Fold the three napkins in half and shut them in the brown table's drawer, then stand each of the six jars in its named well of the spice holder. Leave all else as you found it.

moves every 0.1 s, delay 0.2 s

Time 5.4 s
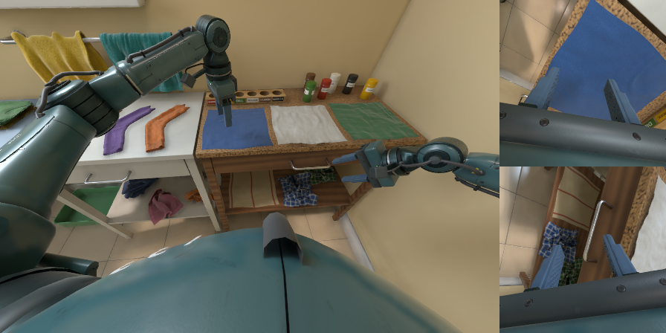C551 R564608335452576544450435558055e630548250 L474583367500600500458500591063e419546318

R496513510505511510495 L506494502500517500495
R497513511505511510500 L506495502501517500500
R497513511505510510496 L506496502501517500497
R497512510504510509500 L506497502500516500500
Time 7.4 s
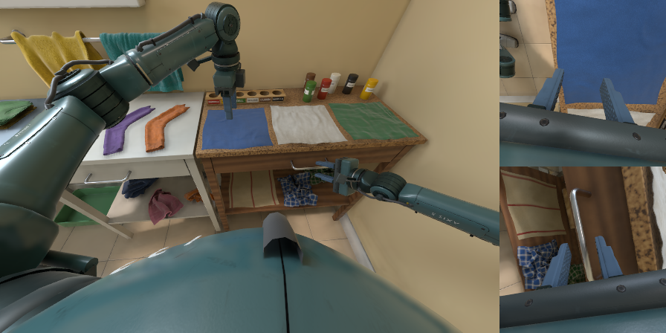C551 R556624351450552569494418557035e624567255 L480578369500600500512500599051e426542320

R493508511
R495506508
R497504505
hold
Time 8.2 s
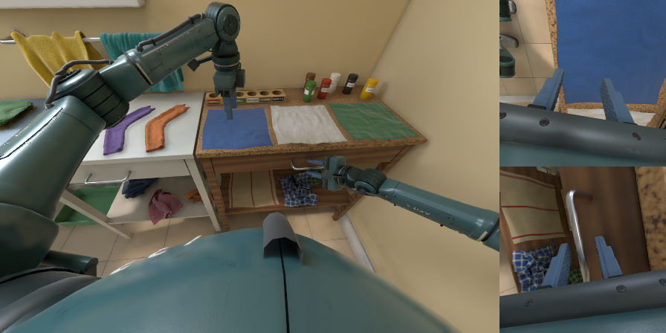C551 R551629357450552569493418557035e619572262 L480578369500600500512500599051e426542320

hold
hold
R500499500
hold
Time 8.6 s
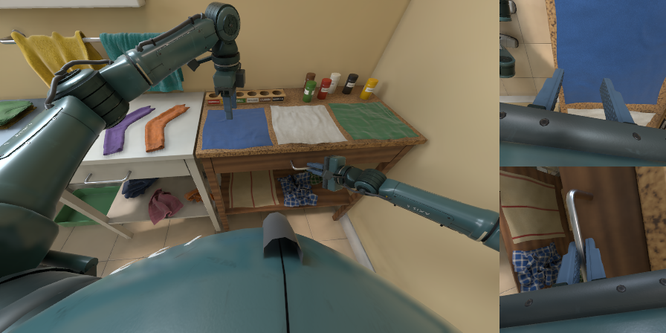C551 R551629357450552569494418557010e619572262 L480578369500600500512500599051e426542320

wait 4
R500498500
hold
hold
R501499494
R501499488
R502499477
R503499469
R504499467
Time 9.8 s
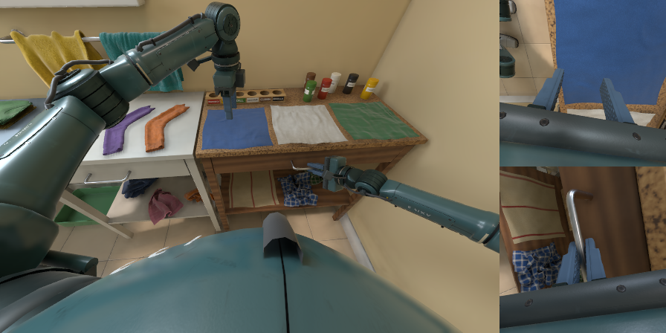C551 R551629356450552569494418557010e620572260 L480578369500600500512500599051e426542320

R504499467
R504499466
R504500467
R504500467
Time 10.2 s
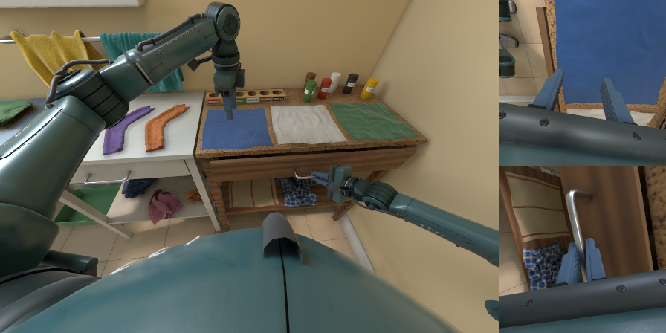C551 R553629344450551570494418556010e623574250 L480578369500600500512500599051e426542320

R504500466e506495471
R504500466e505495470
R504501467e504495471
R504501467e503493471
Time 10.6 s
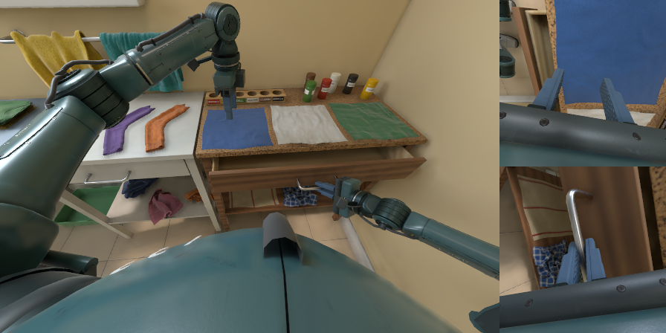C551 R554629333450551570494417556010e625574239 L480578369500600500512500599051e426542320

R504501467e503491472
R504501469e502491473
R504501473e501492477
R504501478498499499500e501492482
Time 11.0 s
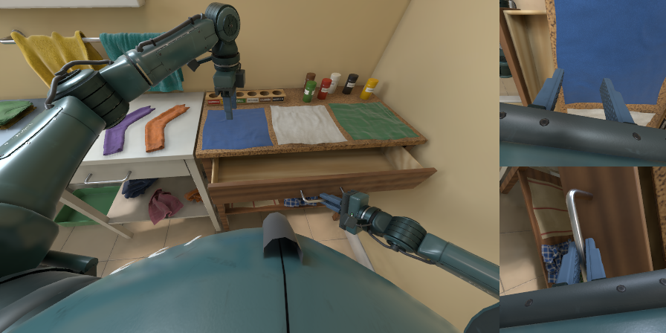C551 R555629321450551570494417556010e626573228 L480579369500600500512500599051e426542320

R503502483
R503501489
hold
hold
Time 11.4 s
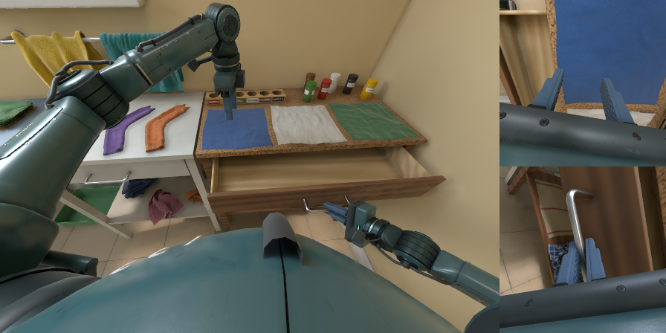C551 R556629314450551570494418556010e626572220 L480579369500600500512500599051e426542320

hold
R503502484
R504502474e500490478
R504502469e498489473
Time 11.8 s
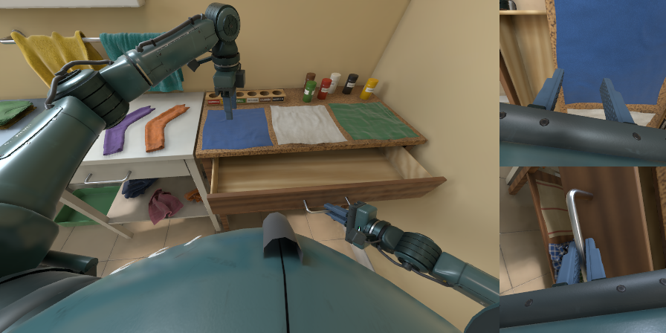C551 R556629313450551570494418556010e626572220 L480579369500600500512500599051e426542320

R504502472e498489476
R504502481
R503502490
hold
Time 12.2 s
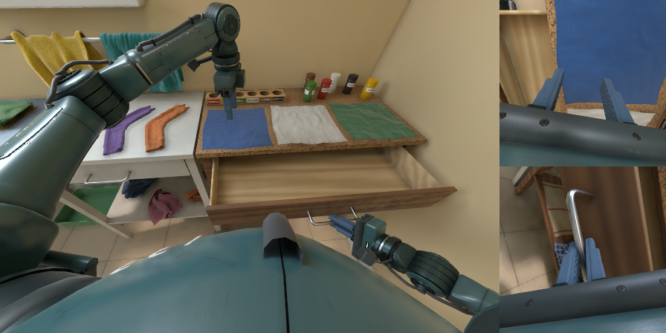C551 R557628303450551570494418556010e625569210 L480578369500600500512500599051e426542320

hold
R503502489
R503502483
R504503479e497490483
R504503479e496491482
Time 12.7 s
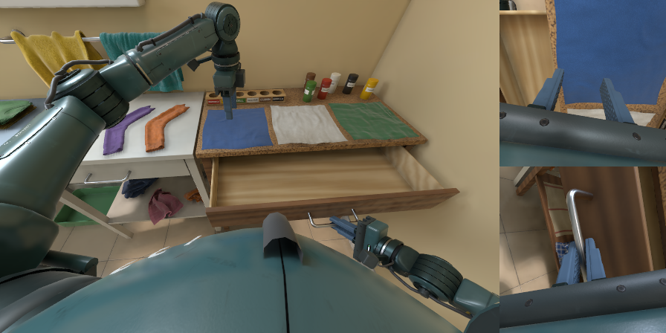C551 R557628302450551570494418556010e625568208 L480578369500600500512500599051e426542320

R504503479e496490483
R504503481e497490486
R503503486e499492491
Re500495496
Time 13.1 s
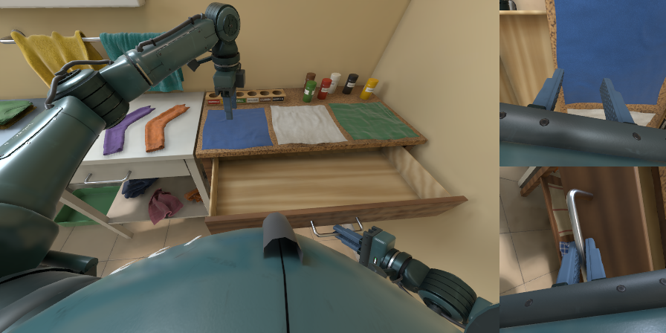C551 R558628295449551570494418556010e623565202 L480578369500600500512500599051e426542320

hold
hold
R501501497499499499530
R500500499
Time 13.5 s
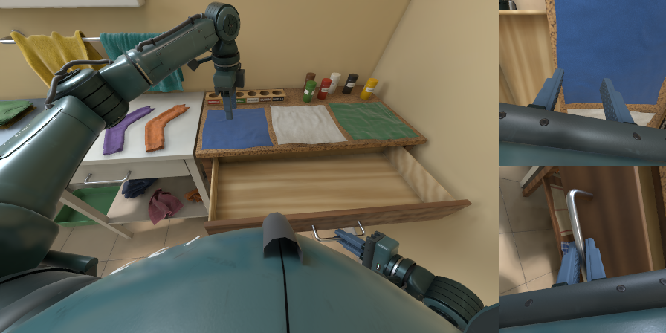C551 R558628293449551570494417556010e623564200 L480578369500600500512500599051e426542320

R500499500
R500499499499500500520e498501496
R505495493
R508491488500500500500
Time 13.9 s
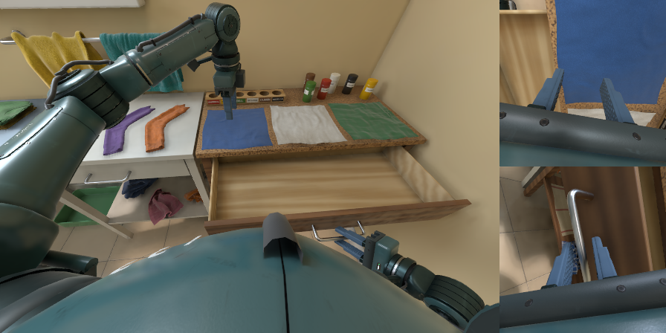C551 R558628293449552569493418557031e623563201 L480578369500600500512500599051e426542320

R506493491
Re498497494
R500500500
Re496505494
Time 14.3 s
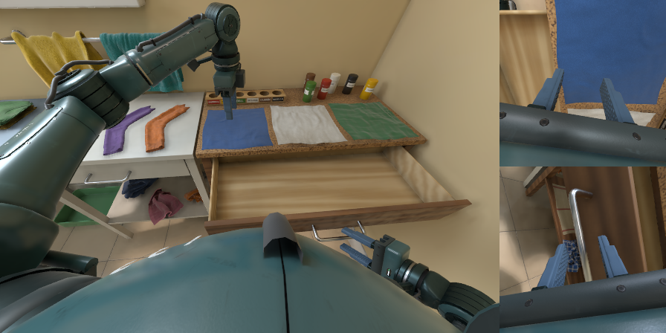C551 R561625290449552569493418557042e624557199 L480578369500600500512500599051e426542320

Re496505494
R499500500e495506493
Re493508492
Re490510488
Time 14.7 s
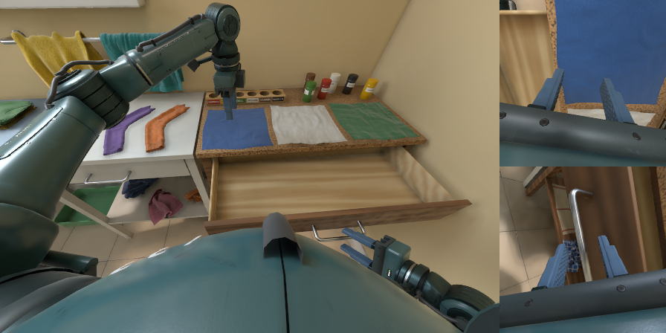C551 R561625290450552569494418557042e622559196 L480578369500600500512500599051e426542320

R500499499e484515484
Re479519480
R500500500500499501500e475524480
R499500500e469528480
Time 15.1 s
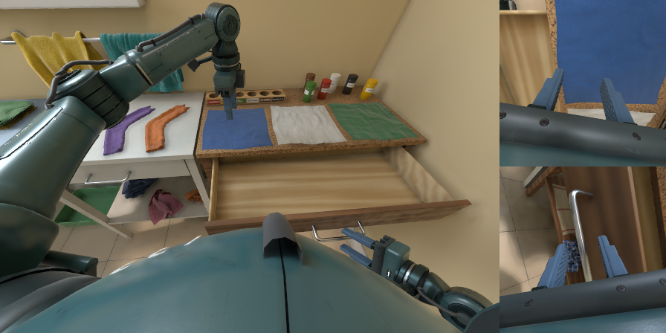C551 R561626290450552569493418557042e618564191 L480578369500600500512500599051e426542320

Re465529480
Re462529483
R500500499e461528487
Re459528490
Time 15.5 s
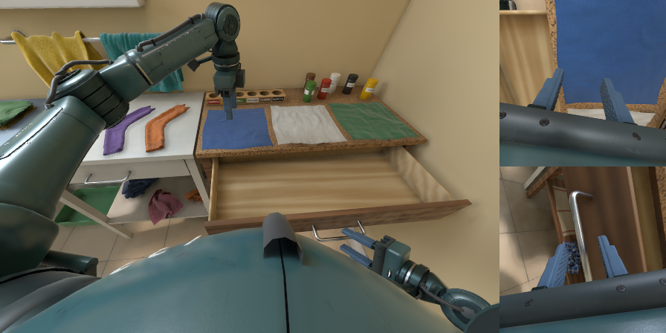C551 R561625290449552569493418557042e605575182 L480578369500600500512500599051e426542320

R499500500e458528494
Re458527498
Re457526502
R500500499e456525505
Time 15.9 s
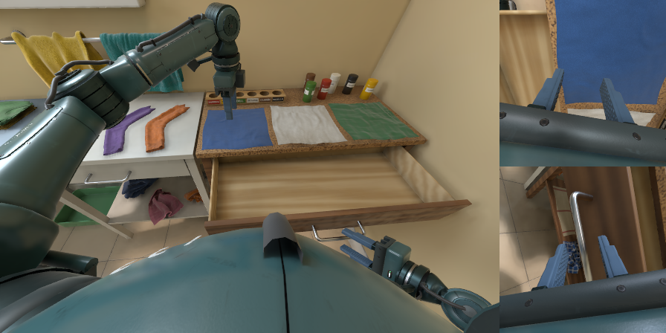C551 R561626290450552569493418557042e588587177 L480578369500600500512500599051e426542320

Re456523509
R501498497501500500503e463517509
R505493492e482503500
R508491489e497494494
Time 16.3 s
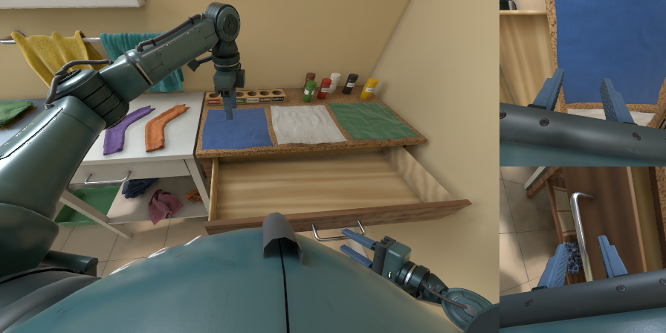C551 R561625289450552569493418557042e570598179 L480578369500600500512500599051e426542320

R505494492e502494495
Re502498499
hold
hold
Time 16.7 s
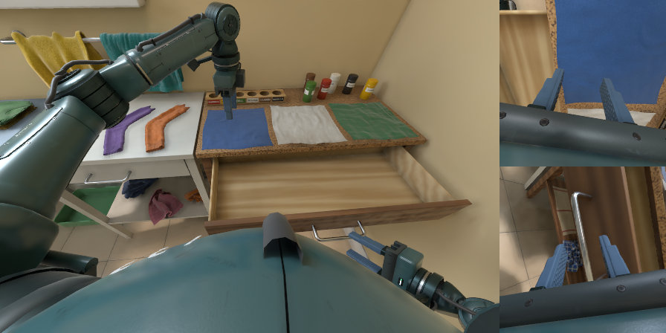C551 R563623286450552569493418557045e565597178 L480578369500600500512500599051e426542320

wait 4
R501501500
hold
hold
hold
R500499500 L500498500
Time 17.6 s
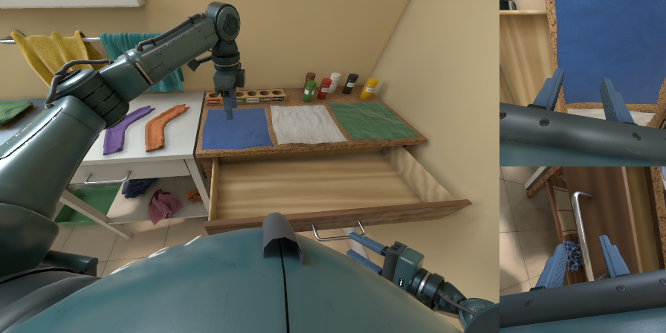C551 R563623286450552569493418557045e565597178 L480578369500600500512500599051e426542320

R500494500e500494501 L500493500e500491500
R500486500e500486501 L500486500e499483500
R500478500e501480501 L500479500e500478500
R500475500e502479500 L500475500e501477500
R500477500e501480500 L500477500e501479500
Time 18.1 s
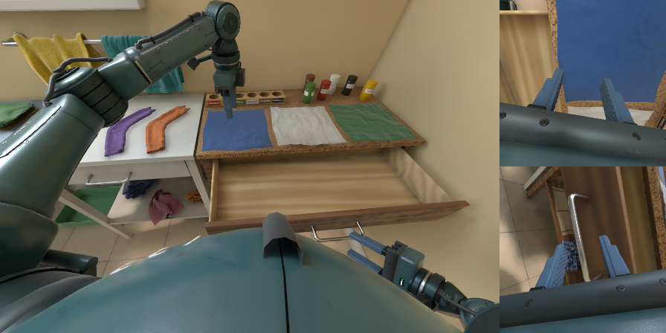C551 R563623286450552569493418557045e565597178 L480578369500600500512500599051e426541320

R499479500e501480500 L500479500e501480500
R499481500e500480501 L500481500e500481500
R500481500e500480501 L500480500e500480500
R500481500e499480501 L500480500e500480500
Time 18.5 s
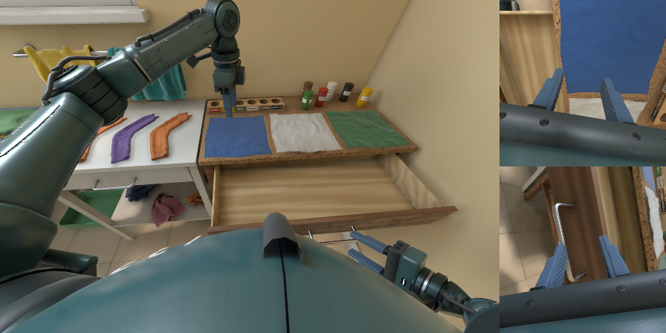C551 R563621286450552569493418557045e566597178 L480576369500600500512500599051e426541320

R500482500e499480501 L500482500e500481500
R500488500e498482501 L500488500e499484500
R500495500e499490501
Re500498501
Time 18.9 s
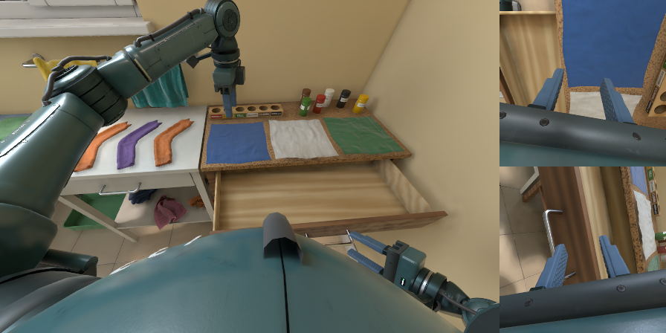C551 R563622286450552569493418557045e565597178 L480577369500600500512500599051e426541320

hold
hold
hold
R499498508497501499500 L501502500500500500497
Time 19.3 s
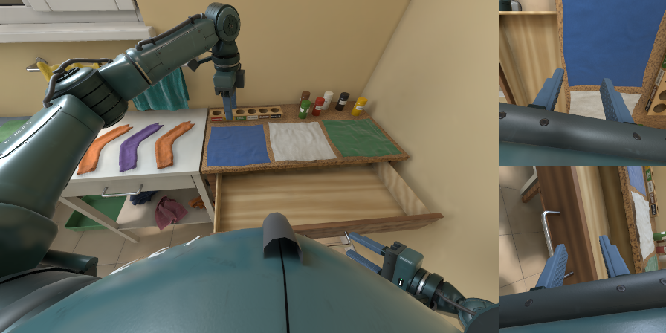C551 R563623286450552569493418557045e565597178 L480578369500600500512500599051e426541320

R497496518494501498500 L501504500500500500495
R494494529490502498500e522521533 L502508500
R493492536488503497500e525526547 L503509500
R493490538487504495500e526527558 L503510500
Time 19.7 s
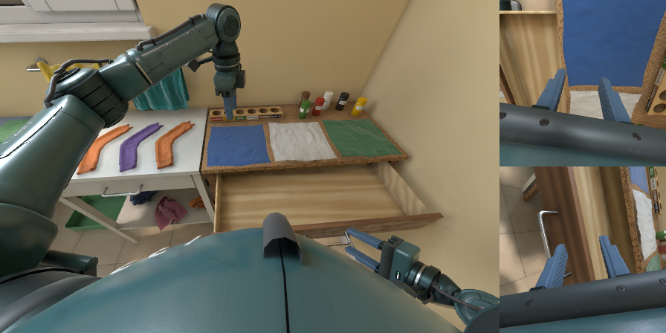C551 R563622290451555567493420560045e568600181 L480579369500600500512500599046e426542320

R493490537486504495500e525524565 L503509500
R492490537486506495500e520518570 L502508500
R491490536486507494500e514512572 L502507500500500500497
R490489535486507494500e514505574 L502507499500500500497
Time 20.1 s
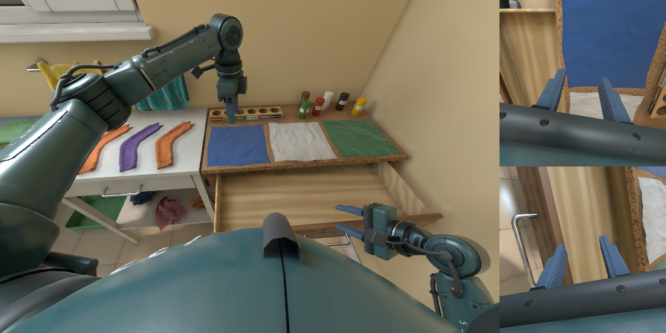C551 R559619305458570558491433574045e578611205 L481583369500600500512500599046e426544320

R490488534487507494500e519495573 L502507499
R490487534487507494500e522486571 L502507500
R489487533486507494500e519478570 L502506500
R488487532486507495500e511474567 L502506500
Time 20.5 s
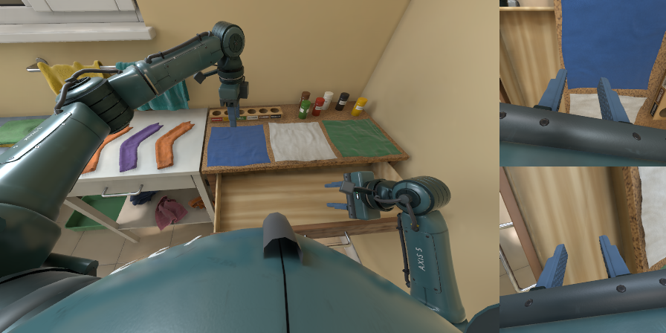C551 R555615320471583547494450586045e584613236 L482586369500600500512500599043e427545320

R486487532487507495500e504471562 L502507500
R485487532488506495500e499468559 L502508500
R483486532488505495500e495465554 L502508500
R481486531489504496500e490464550 L502509500
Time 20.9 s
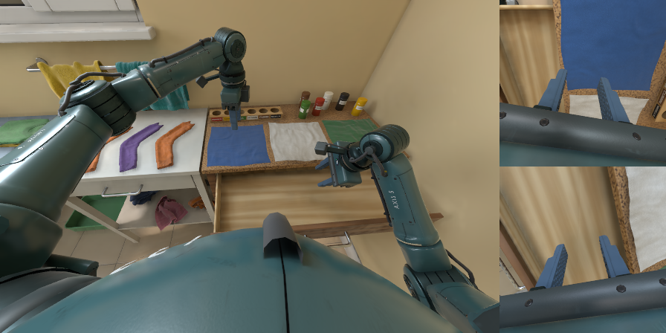C551 R549610334483593531500469595045e589603264 L483589369500600500512500599043e427547320

R478486531490504496500e487462545 L503509500
R476486530491504496500e484459542 L503510500
R474486530491504496500e481454540 L503510499
R476488526492503497500e480457533 L502510499
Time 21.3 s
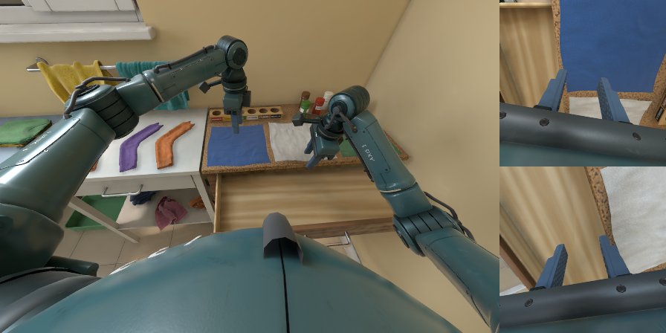C551 R541605347492598516505485599045e585587286 L484593369500600500512500599043e428548320

R478489523493503497500e478461526 L503508500
R483491517495502498500e481469519 L503506500
R487494512496502499500e486476512 L502504500
R494498506 L500502500
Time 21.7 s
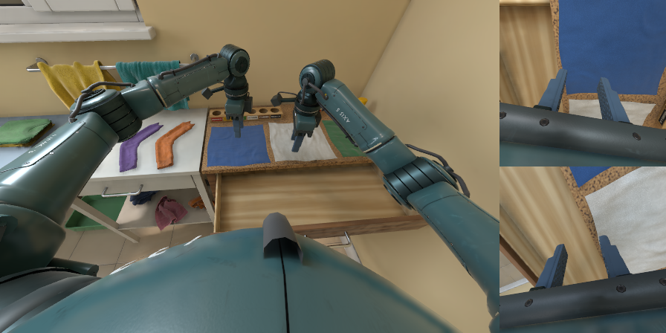C551 R531600358499600503510497599045e576569300 L485597369500600500512500599043e428550320

hold
hold
L500500500
hold
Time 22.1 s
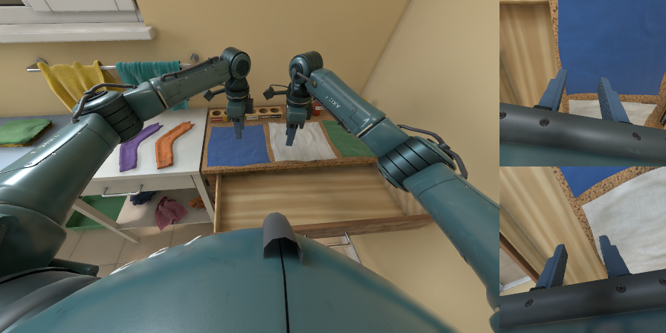C551 R528598361500600499512501599045e571563304 L486598369500600500512500599043e429551320

B501500501
B502499503
B504499506
R500500500 B505499508
B506498510
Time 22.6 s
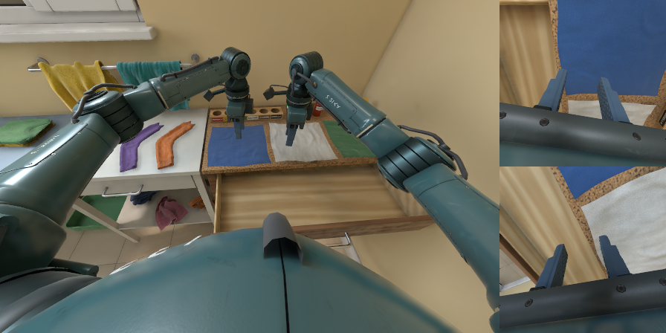C551 R528598361500600500512500599045e572563303 L486598369500600500512500599043e429551320

B507498512
B508498513
B509497514
B510497516
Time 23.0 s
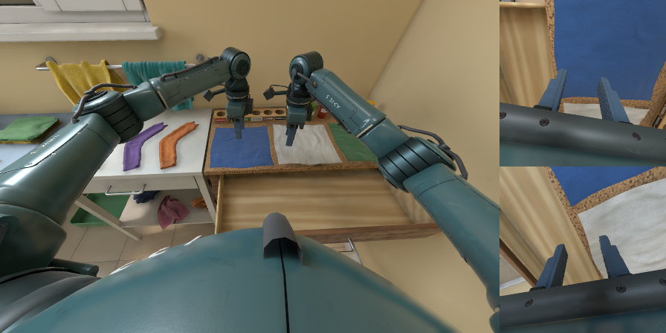C551 R528598361500600500512500599045e572563303 L485598369500600500512500599043e429551320

B510497516
B510497516
B510497516
B510498516
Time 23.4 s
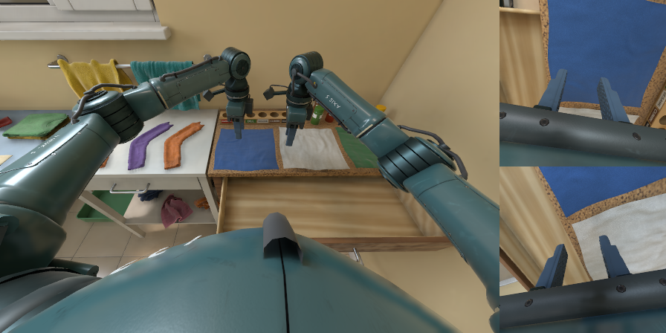C551 R528598361500600500512500599045e572563303 L486598369500600500512500599043e429551320

B510498515
B509498513
B507498511
B506498510
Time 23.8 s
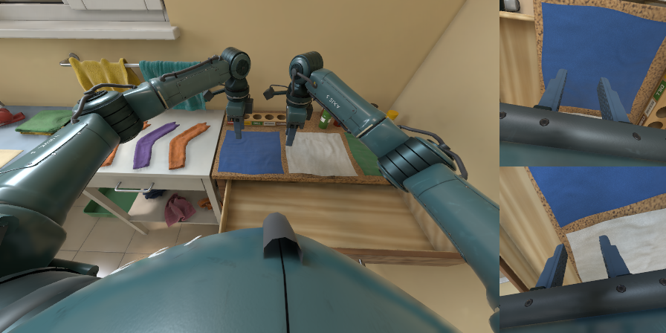C551 R528598361500600500512500599045e572563303 L486598369500600500512500599043e429551320

B505498508
B503499506
B502499503
hold
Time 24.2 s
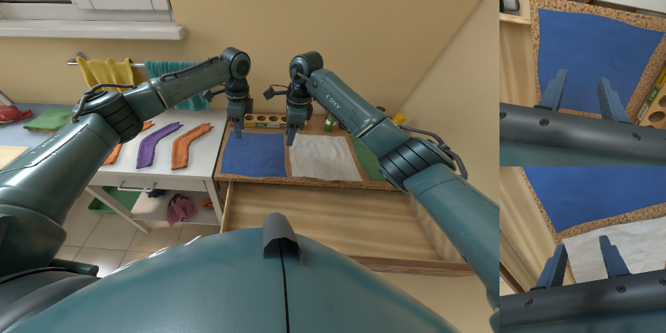C551 R528598361500600500512500599045e572563303 L486598369500600500512500599043e429551320

B501500501
B501500502
B502500503
B503499505
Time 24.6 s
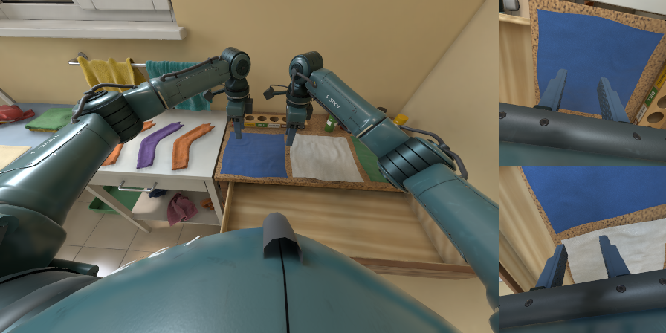C551 R528598361500600500512500599045e571563303 L485598369500600500512500599043e429551320

B504499506
B504499507
B504499507
B504498507
